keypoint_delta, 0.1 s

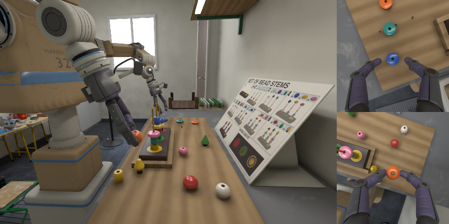R -78 135 317, 39 92 8, 20 0 -98, 27, tips 0 -22 146, 0 22 146. L -35 220 894, 36 92 -15, -40 0 -92, 53, tips 0 35 146, 0 -35 147. Base. Camera 300, -1 25 97, 100 2 0

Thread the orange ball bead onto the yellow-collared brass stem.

R509471557501500486495501515t500511497i500486495 L500500501498500495501501503t500500500i500500500 B500500500
